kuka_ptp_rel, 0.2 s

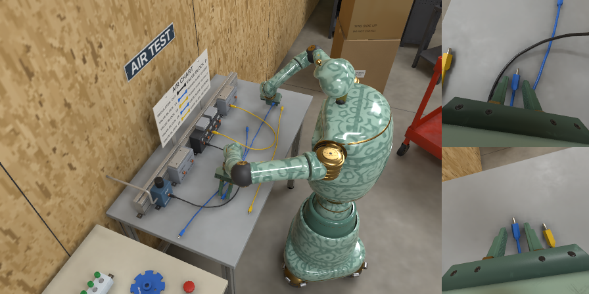R joints 98 58 -117 106 99 -108 2, 440 -422 15, -3 -51 -86, -100 6 0, 36. L joints 101 32 -122 100 108 -108 10, 481 278 16, 5 53 -85, 99 -10 -1, 30. Torso joints 309. Base. Camera 75 1181 1358, 28 -63 -72, -93 -35 -6

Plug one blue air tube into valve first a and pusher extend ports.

R: PTP_REL {A1 0.04, A2 -0.09, A3 -0.02, A4 0.01, A5 0.09, A6 -0.09, A7 0.11}
R: GRIP(36.2)
L: PTP_REL {A1 -0.12, A2 0.62, A3 -0.08, A4 0.22, A5 -0.74, A6 0.24, A7 -0.29}
